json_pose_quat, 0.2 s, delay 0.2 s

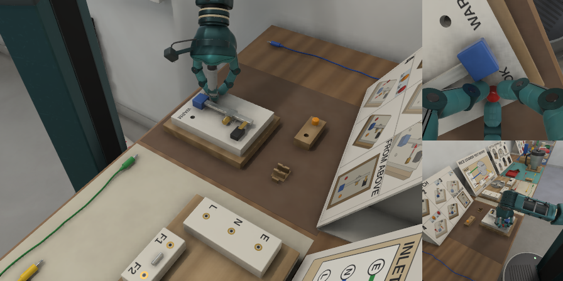R 291 -135 56, -1 0 -100, 0 100 0, 11, tips 0 -13 152, 12 7 152, -13 8 152. Base. Camera 373 -803 586, -10 69 -71, 99 11 -4
{"arm": {"position": [0.291, -0.135, 0.056], "rotation": [0.003, 0.002, -1.000, 0.000], "gripper": 0.011, "thumb": [0.000, -0.013, 0.152], "index": [0.012, 0.007, 0.152], "middle": [-0.013, 0.008, 0.152]}, "base": [0.000, 0.000, 0.000]}

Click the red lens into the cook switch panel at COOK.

{"arm": {"position": [0.291, -0.134, 0.056], "gripper": 0.022, "thumb": [0.000, -0.020, 0.151], "index": [0.017, 0.009, 0.152], "middle": [-0.018, 0.010, 0.152]}}
